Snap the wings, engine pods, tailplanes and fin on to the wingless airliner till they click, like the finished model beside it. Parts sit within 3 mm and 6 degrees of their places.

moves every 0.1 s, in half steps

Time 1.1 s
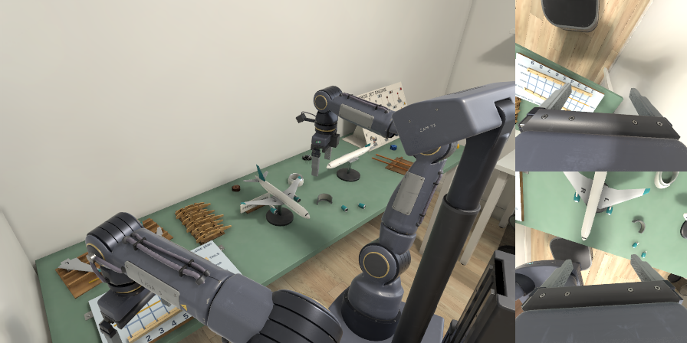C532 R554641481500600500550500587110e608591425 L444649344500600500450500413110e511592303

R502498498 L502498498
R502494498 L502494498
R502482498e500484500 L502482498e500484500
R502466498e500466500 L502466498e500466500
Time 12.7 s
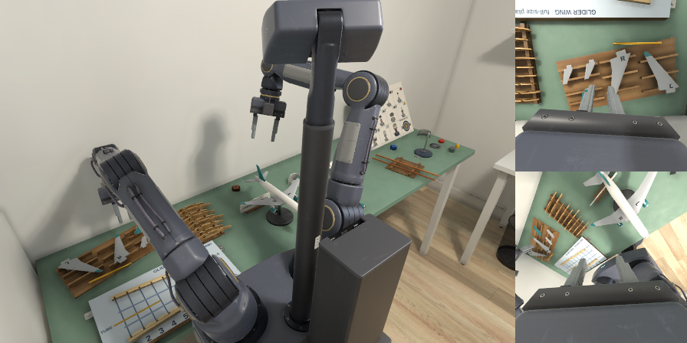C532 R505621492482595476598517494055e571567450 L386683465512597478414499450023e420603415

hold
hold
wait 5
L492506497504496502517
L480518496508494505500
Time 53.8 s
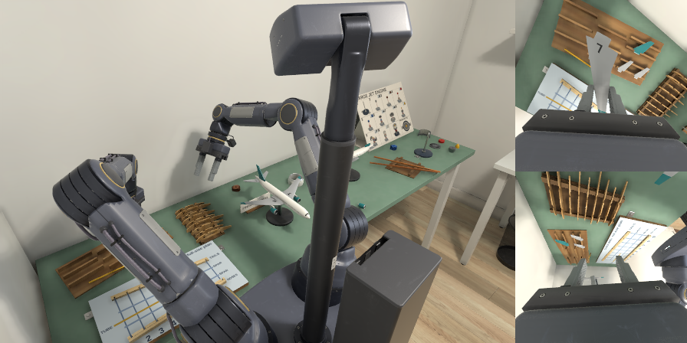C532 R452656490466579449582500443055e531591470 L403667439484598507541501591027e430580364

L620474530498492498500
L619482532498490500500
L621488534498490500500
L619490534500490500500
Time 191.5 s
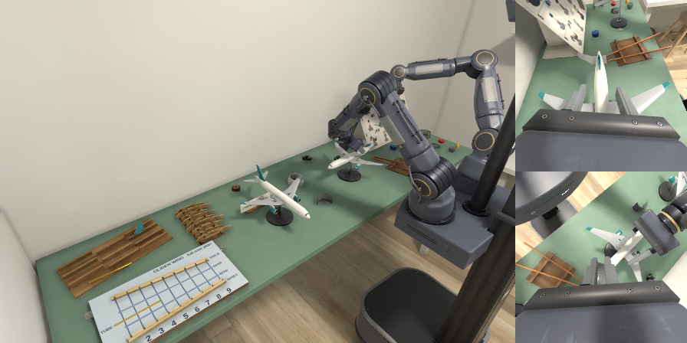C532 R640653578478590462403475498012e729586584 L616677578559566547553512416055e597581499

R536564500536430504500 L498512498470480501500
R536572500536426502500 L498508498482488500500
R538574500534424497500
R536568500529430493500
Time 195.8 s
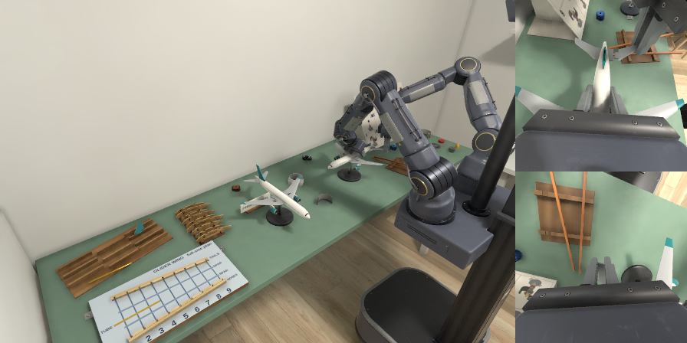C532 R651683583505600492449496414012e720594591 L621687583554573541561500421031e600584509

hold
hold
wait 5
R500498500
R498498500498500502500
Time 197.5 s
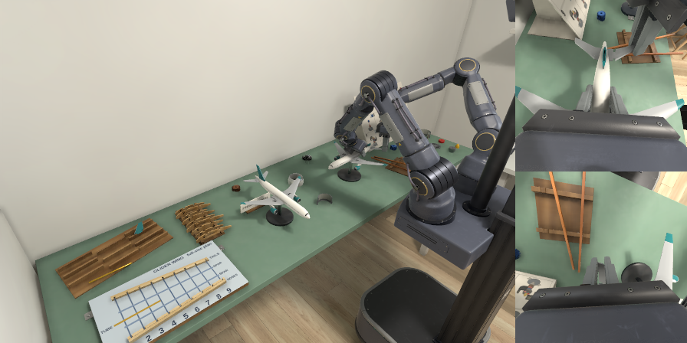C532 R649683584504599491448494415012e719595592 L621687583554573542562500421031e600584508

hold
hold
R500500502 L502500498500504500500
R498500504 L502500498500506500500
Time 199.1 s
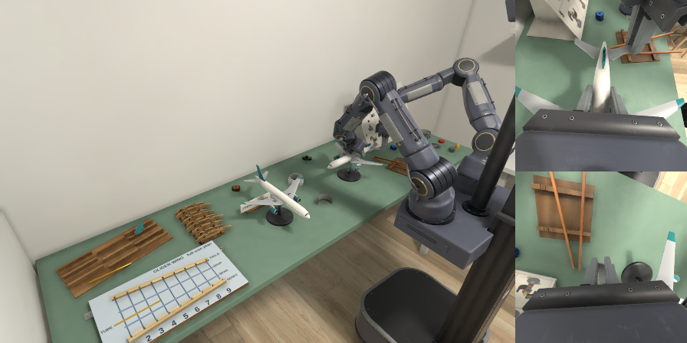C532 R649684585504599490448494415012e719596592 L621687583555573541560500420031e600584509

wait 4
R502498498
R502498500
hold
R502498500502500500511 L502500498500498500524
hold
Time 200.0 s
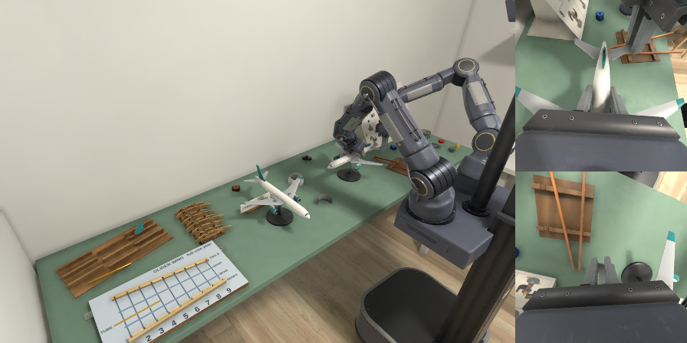C532 R649684585504599491449494414012e719596592 L621687583555573541560500420031e600584509

hold
hold
L500498498500498500500
hold
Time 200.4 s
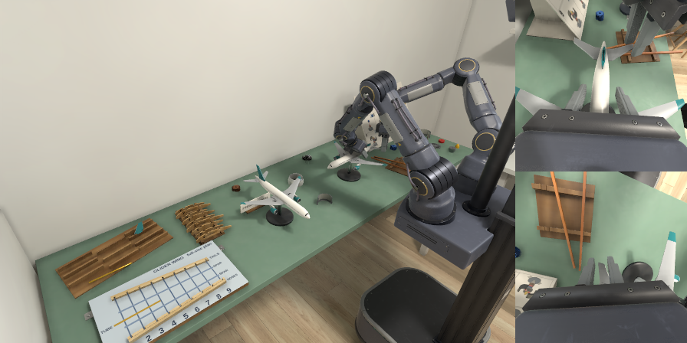C532 R649683585504600491449494414023e719596592 L622687583555573541560500420055e600584509

R500498498
R500492498 L496490496
R500482500 L489482491
R498468500 L475468485501504506500
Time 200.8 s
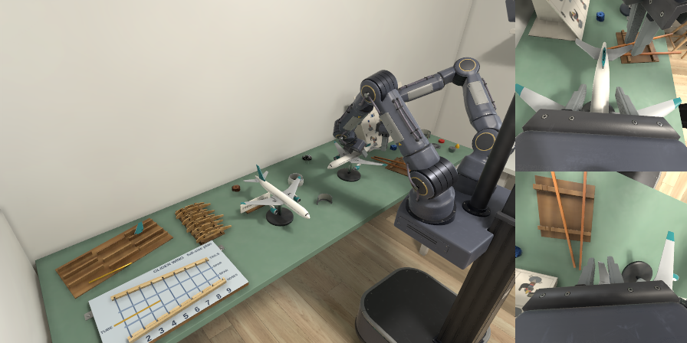C532 R649682585504600491449495414023e720595591 L620685582554573542561500421055e600583507

R492452501 L462456482501510512500
R484436498 L449444483500518520500
R476422498 L435436486499526530500
R464410496e481488488 L424432492498538540500
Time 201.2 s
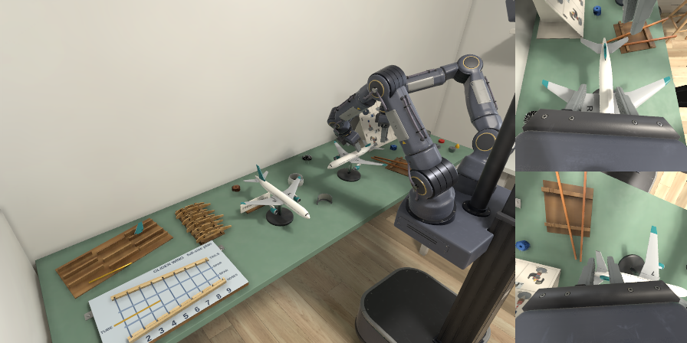C532 R646669585504600491449495414023e719591588 L609674579548580535550508414055e605577501

R456406494 L420434496496546544500
R452404493 L410442497496554544500
R452406493 L404456494496558540500
R456414494 L396468494496564536500
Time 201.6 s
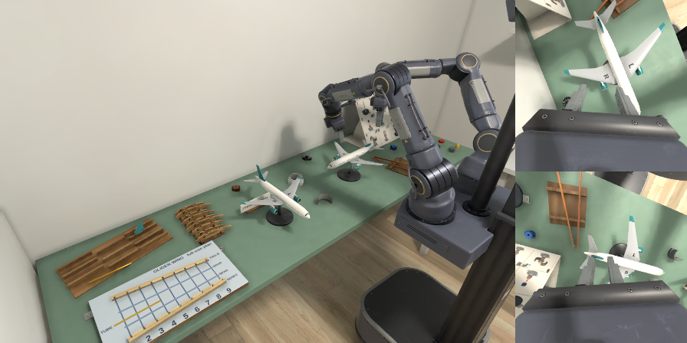C532 R636649584504600491449494414023e712589585 L590662578531593518510516402055e607577503

R463426492 L388478495495568532500
R472446495 L384484494493572527500
R482464496 L386486493492574523500
R494484497 L400488492492564517500
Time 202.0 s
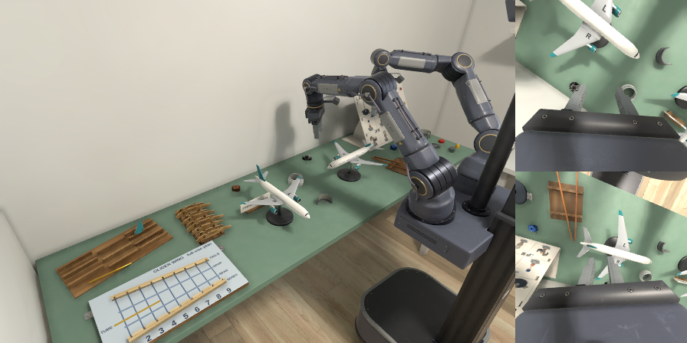C532 R629637583504600491449494414023e705588582 L566658577516599501457508410055e600587512

L414488493493554513500
L438490496495540510500
L462494496495526506500
L484496496498514504500
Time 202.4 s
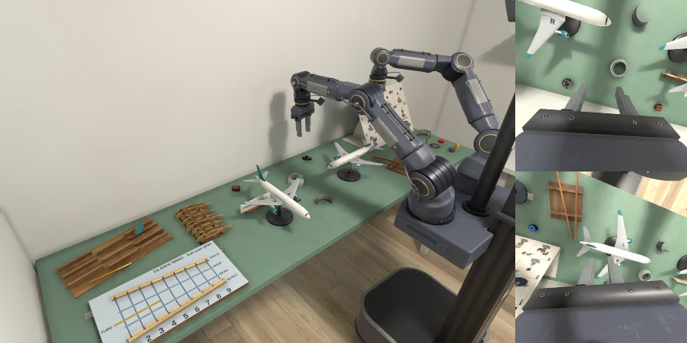C532 R629636583504600491449495414023e704588582 L552656576509599493431501427055e595596518

hold
L502498500
hold
hold
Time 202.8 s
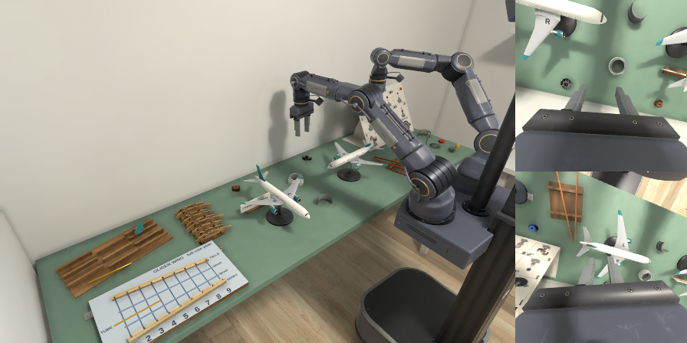C532 R629636583504600491449494414023e704588582 L551657576508599492429500429055e595597519

L502498498 B500503500
B500509500
B500516500
B501522501
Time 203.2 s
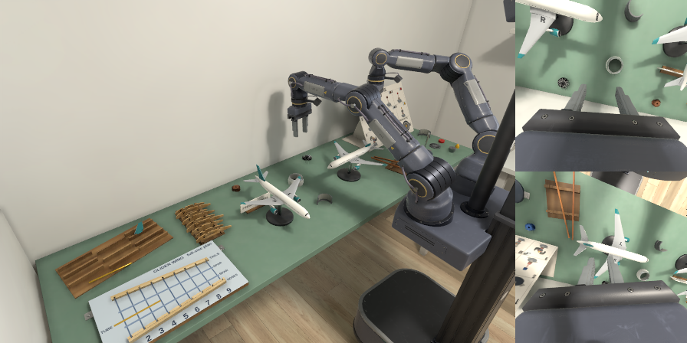C532 R625636581504600491449494414023e701588580 L547656574507599492429500429055e592597517

B501529501
B501535501
B500541501
B500545502
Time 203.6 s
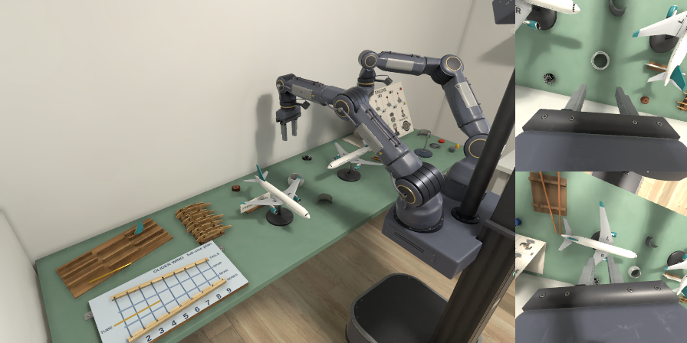C532 R612636572504600491449494414023e689588572 L534656565507599492430500429055e580597509

B501551502
B501555502
B501559501
B501565501
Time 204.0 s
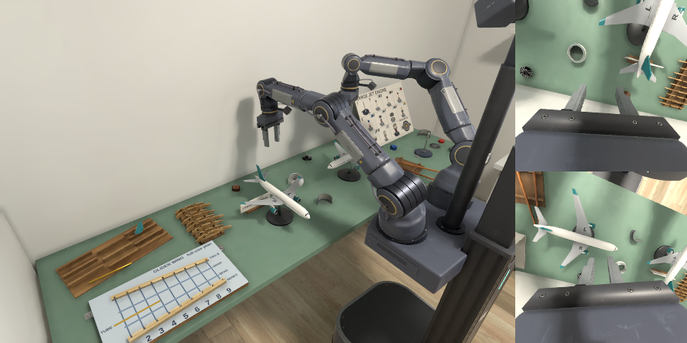C532 R591636559504600491449494414023e669588560 L513656551508599492430500429055e560597496

B501567502
B501570503
B501571502
B501572502
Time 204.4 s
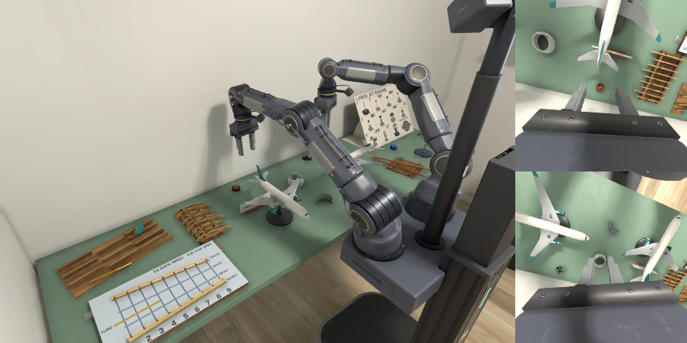C532 R565636542504600491450495414023e644588543 L487657534508599492431500428055e535597479

B501573502
B501576502
B501574502
B501574503
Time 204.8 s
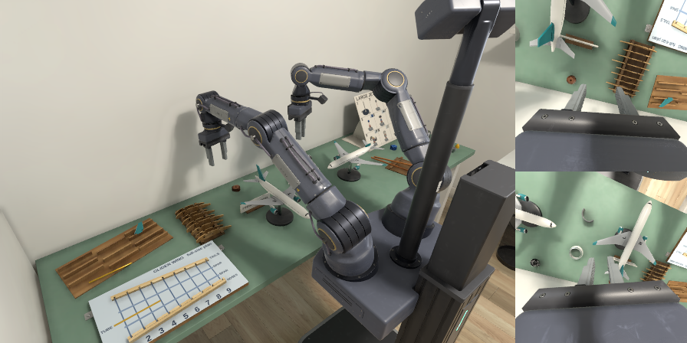C532 R538636524504600491450495413023e617588526 L460657515508599493431500428055e509597460

B501572503
B501571502
B501567502
B501566502
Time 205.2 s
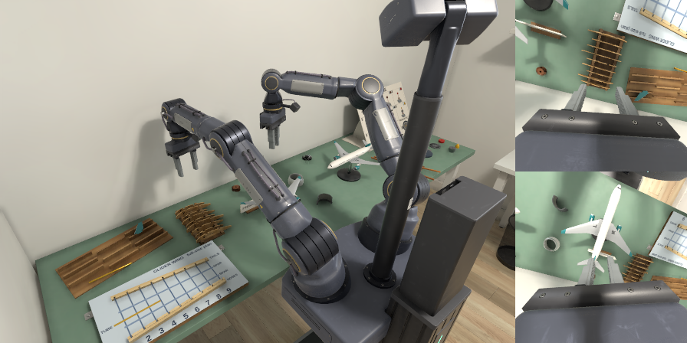C532 R513636507504600491451495413023e591588509 L435657497508599493432500427055e483597443

B501562502
B501558502
B501552502
B501548501
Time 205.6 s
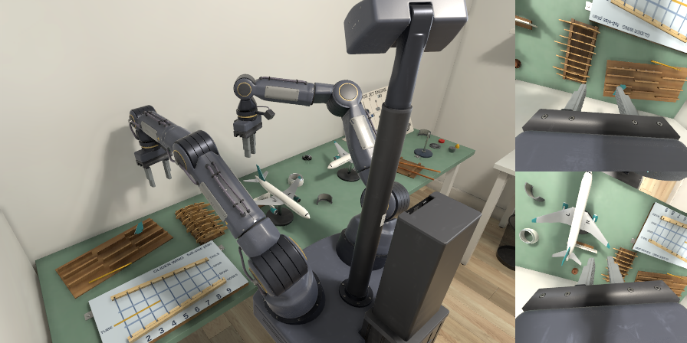C532 R492636493504600491451495413023e570588495 L414656483508599493432500427055e463597428

B501543501
B500537501
B500531501
B500524501
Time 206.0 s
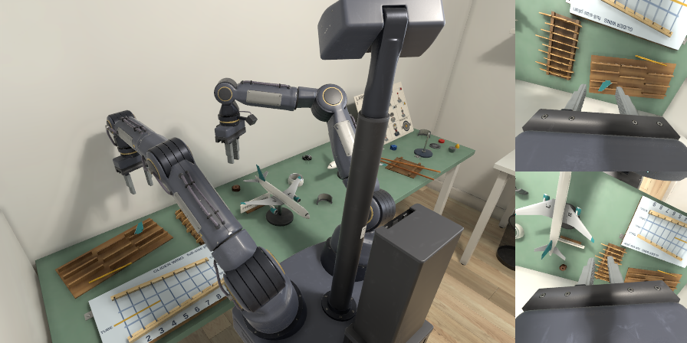C532 R480636484504600491452495413023e556588486 L402656474508599493432500427055e449597419

B501519501
B501512500
B500506500
hold
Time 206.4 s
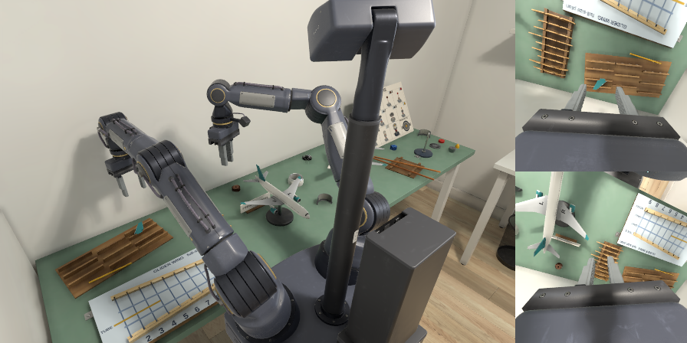C532 R476636481504600491452495413023e551588483 L398657471508599493432500426055e444597415

hold
hold
hold
L500510500500500500497
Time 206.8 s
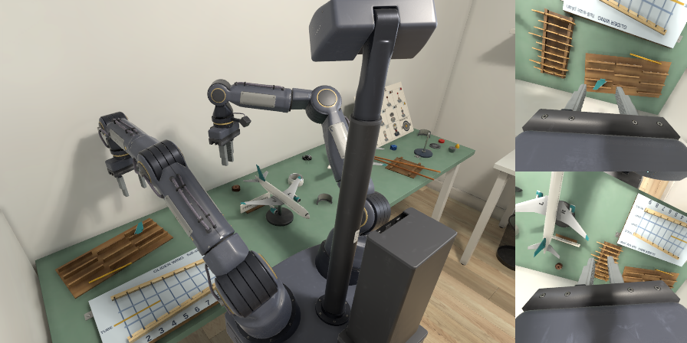C532 R476636481504600491452494413023e551588483 L398657471508599493432500426055e444597415

L498526504
L491548507
L485568511500502500500
L481586514
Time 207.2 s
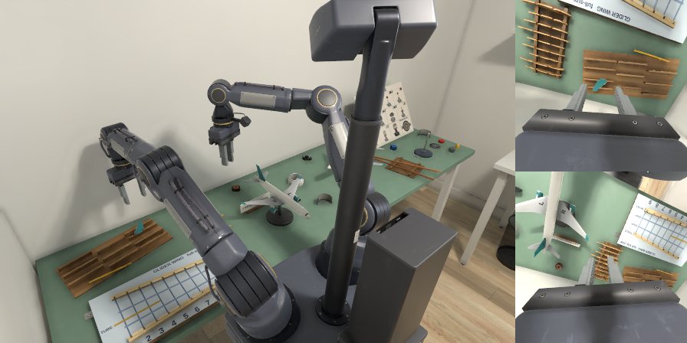C532 R476636481504600491452494413023e551588483 L395668473508599492432500427052e442602418

L480598518
L478606518500502500500
L478602518
L480590516502502502500
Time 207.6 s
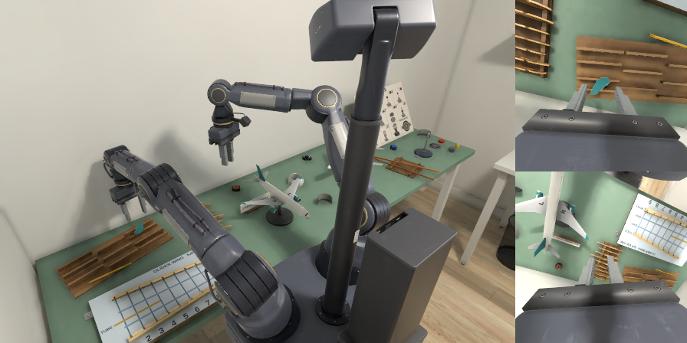C532 R476636481504600491452494413023e551588483 L390691478508599492431500428052e438618423

L485574513502502502500
L491552509
L493536505
L498514502
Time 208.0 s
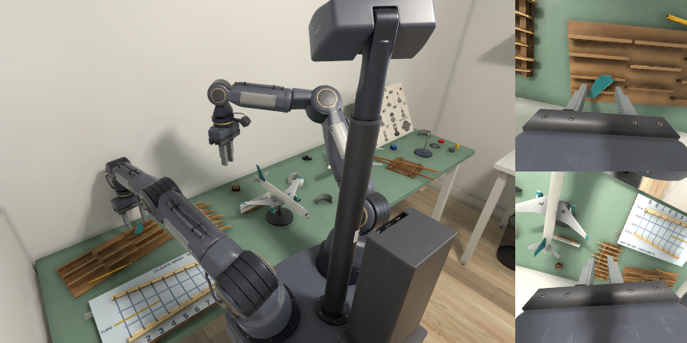C532 R476636481504600491452494413023e551588483 L388701480508599492430500428052e436630426

L502504498
hold
hold
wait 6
L504498496
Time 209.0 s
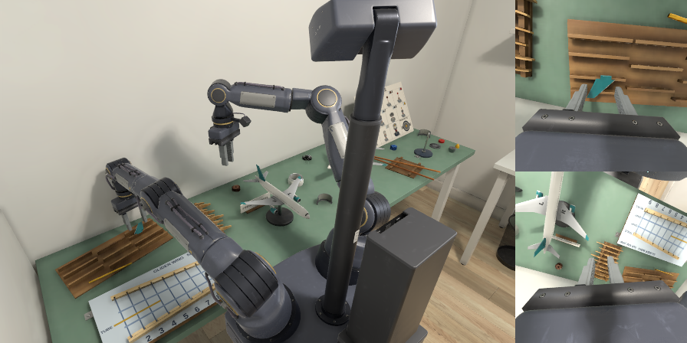C532 R476636481504600491452494413023e551588483 L388701480508599492430500428052e436631426

hold
hold
hold
L502498498
L502500498
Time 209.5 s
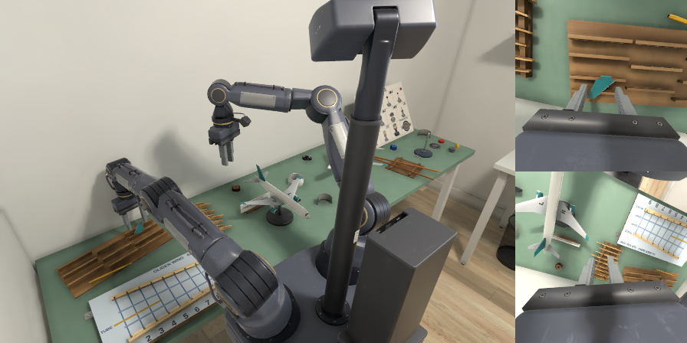C532 R476636481504600491452494413023e551588483 L388701480508599492430500428052e436630426

L504504498
L504508498500498500500
L504510498
L502510498
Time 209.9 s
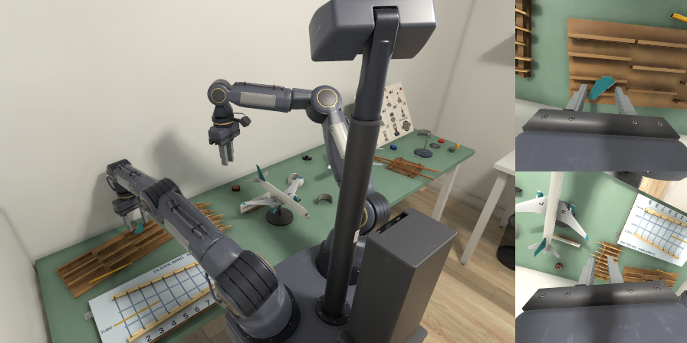C532 R476636481504600491452494413023e551588483 L388703480508599492431500428052e436631427

L502510496
L504510496
L504508496
L504508496
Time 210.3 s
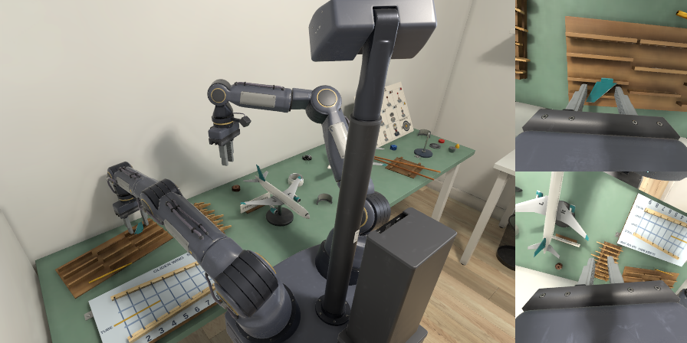C532 R476636481504600491452494413023e551588483 L388705480508599492431500428052e436632427

L502508496
L502506498
hold
hold
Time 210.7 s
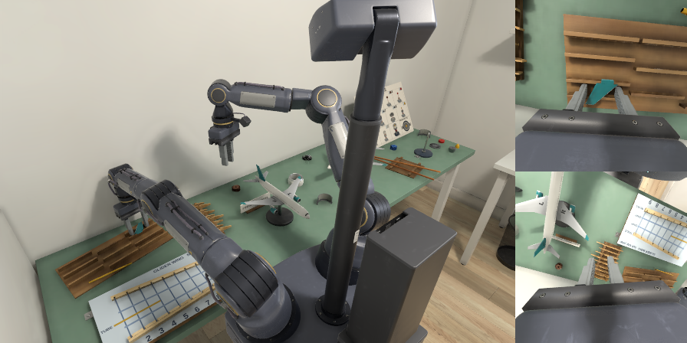C532 R476636481504600491452494413023e551588483 L389707480508599492431500428052e436633427

hold
L502498496500500500471
hold
hold
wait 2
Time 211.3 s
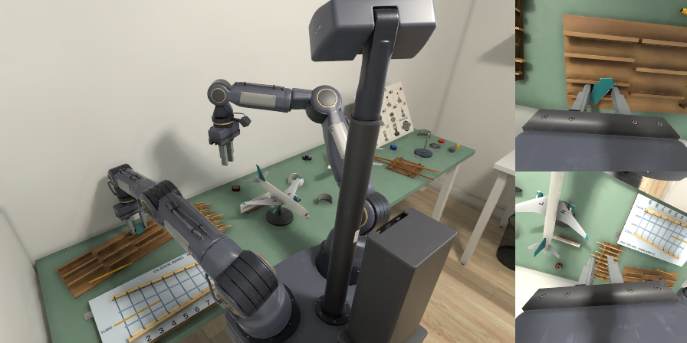C532 R476636481504600491452494413023e551588483 L388707479508599492431500428032e436633427

hold
hold
hold
R500496500500504502532 L504494498500500500496
R496492500498512504500 L504486498
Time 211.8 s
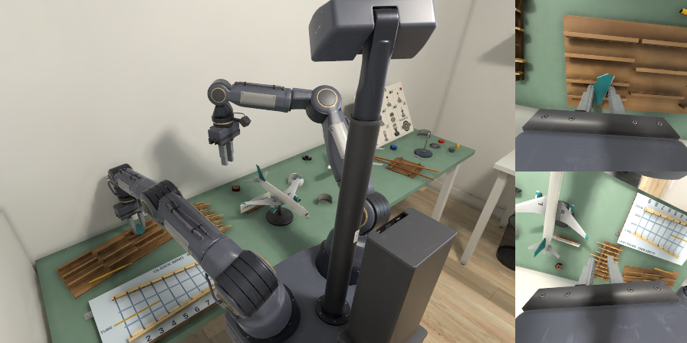C532 R476636481503600491450494414023e551588483 L389707480508599492431500428027e436633427

R490484503493524509500 L504474498502500500500
R481476506489538513500 L506462499504500502500
R477470508482550516500 L518456504508502505500
R473466507478556516500 L535454510513508507500
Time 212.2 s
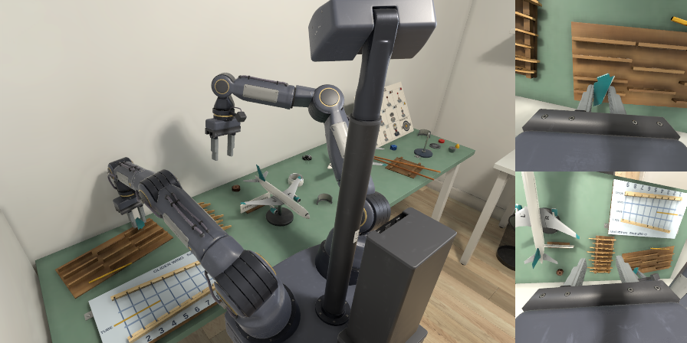C532 R471631483490598482428480433055e553587483 L391699480506600496430501429027e437624425

R473464507476556516500 L551458515521512512500
R473464507475552514500 L564464518526514517500
R475466508475548512500 L574472521530516519500
R471466509471550511500 L588472527534520523500
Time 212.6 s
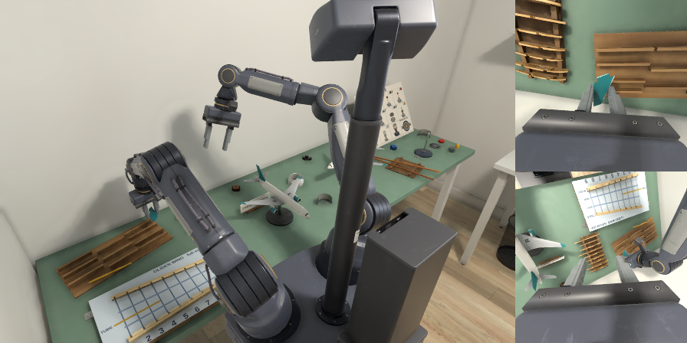C532 R465624485472592471412463470055e556587484 L405692485493598517422505438027e444600418

R469462509463556510500 L602464530541522528500
R469460511457558508500 L608452529545524535500
R469460511455556506500 L608442527544524539500
R471474509460552498500 L602434524542522538500
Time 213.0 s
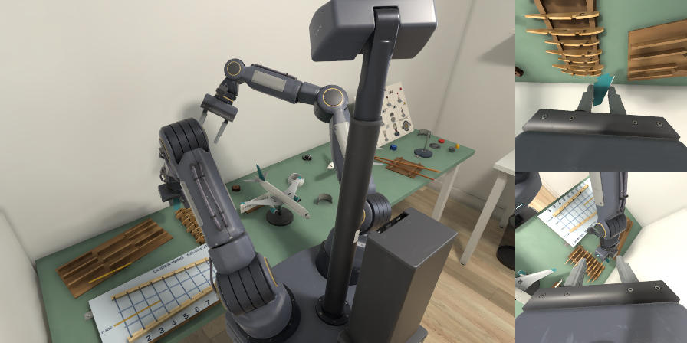C532 R458615487453579460412458521055e557588485 L427681491475583549411501454027e461580410

R479496508469546489500 L591430519536520538500
R485518505480540482500 L585426516534518538500
R492544501491540471500 L587420519536516540500e674486509
R496566500500540460500 L589414519536514542500e681506504
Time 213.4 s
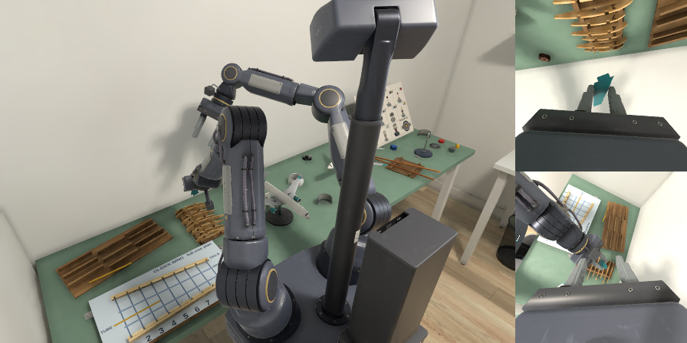C532 R455622489455582464417477552055e555588484 L445666495463559572408486464027e493573410

R496582500507542452500 L591408517537512548500e693530499
R500592502511542451500 L595406515539510550500
R502596502517544451500 L589412513535508548500
R502594502521546454500 L577424512530506541500
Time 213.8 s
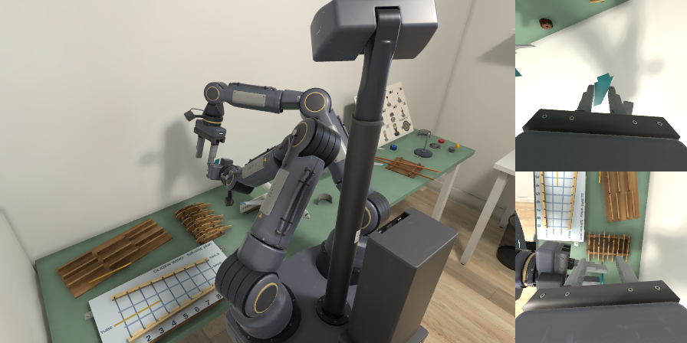C532 R455641489479596483434498575055e544588479 L464647498454525586413465464027e532581407

R500584500522544460500 L558444508523502530500
R500574500519538466500 L538464504516500522500
R502552500517528476500 L520482502
R502534500512518485500
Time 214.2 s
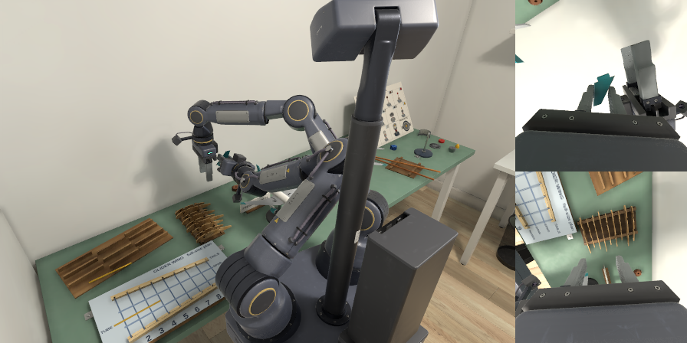C532 R455655490498600499454500589055e532591473 L471640499453510587418458460027e548593404

R500514498507510493500 L502498500500502500500
R500504498
L500500498
hold
hold
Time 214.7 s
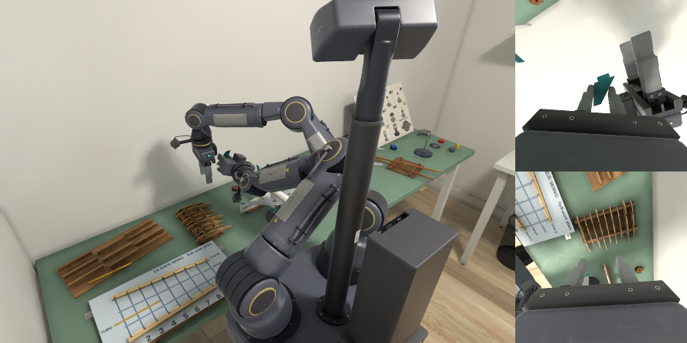C532 R455657490501600501457500590055e531591472 L471641499453510588418458461027e548592404

hold
L498500498
hold
L498500498
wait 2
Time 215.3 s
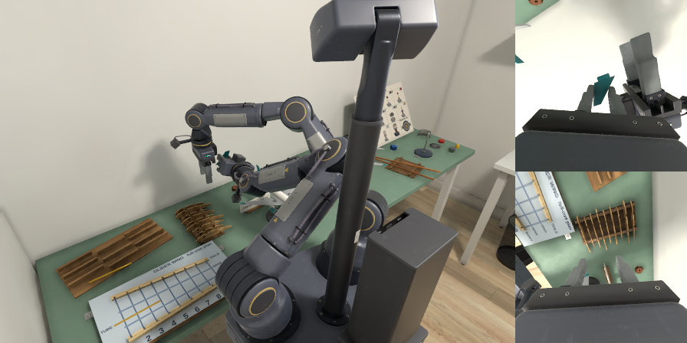C532 R455657490501600500457500590055e531591472 L470641499453510588418458461027e548592405

hold
B500498500
B499493501
B497487502
B496481503
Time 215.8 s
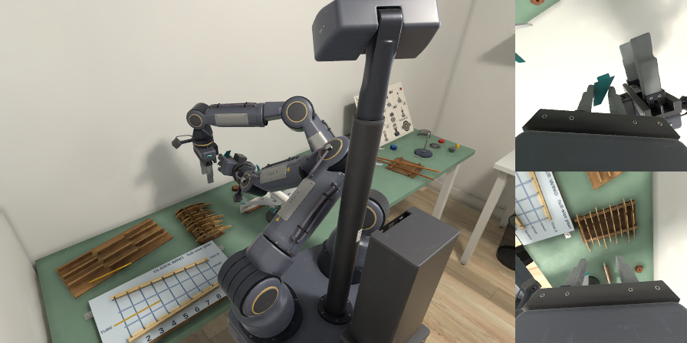C532 R457657491501600501457500590055e533591473 L472641500453510588418458461027e550592406

B495476504
B495471504
B494466505
B493460506
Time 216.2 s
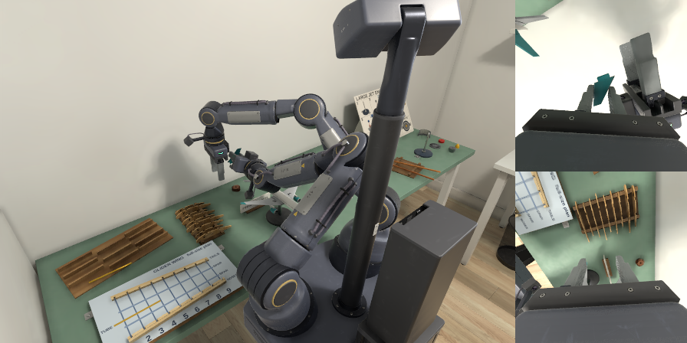C532 R467657495501600501455500590055e543591479 L482641504452510587418458460027e561592411

B492457506
B491451507
B490448508
B490443509
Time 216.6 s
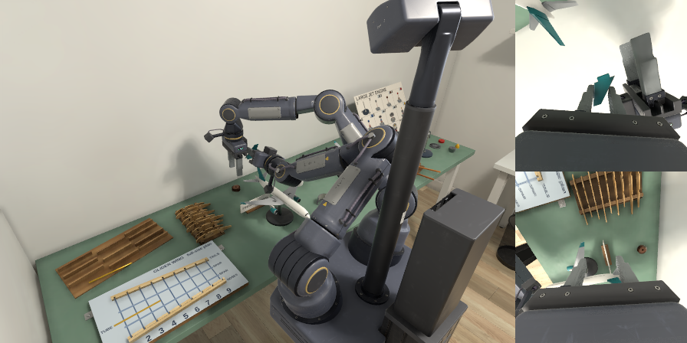C532 R483657502501600501454500589055e559591487 L498641512450510586419458458027e579592420

B489439509
B488436509
B488435509
B488433510
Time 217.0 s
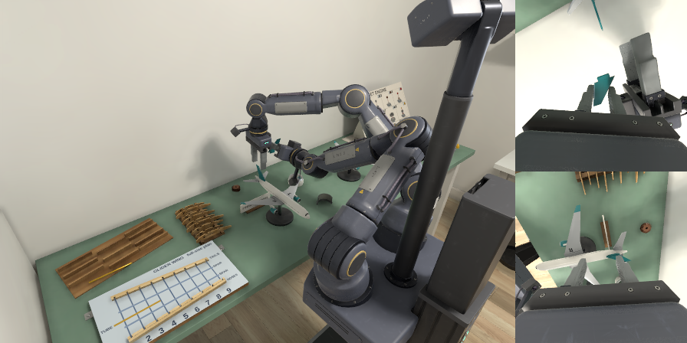C532 R505656513501600501451500587055e581591500 L519641523448510585421458456027e602592433

B488430510
B487428511
B487426511
B486425511
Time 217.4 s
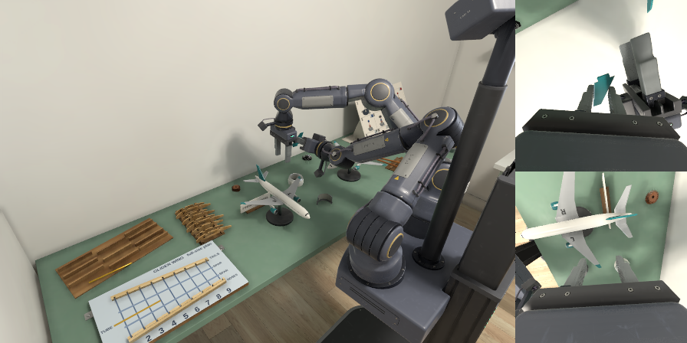C532 R528657525501600501448500586055e605591514 L542641535445510583422458454027e628592448

B486424511
B487426511
B487426511
B487426511
